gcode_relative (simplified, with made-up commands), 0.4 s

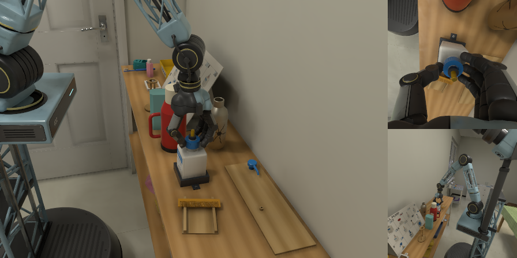R 590 -102 151, 6 2 -100, 94 35 7, 42, tips 0 -32 176, 30 26 177, 0 33 178, -30 26 177. Base. Camera 500 -932 714, 10 84 -53, 100 -9 4

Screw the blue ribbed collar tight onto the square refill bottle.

G91 G1 X0.5 Y1.3 Z-0.4 A0.3 B0.1 C-37.9 S26.7
M100 (index) 0.0 1.3 -0.1
M100 (middle) 0.0 1.0 0.9
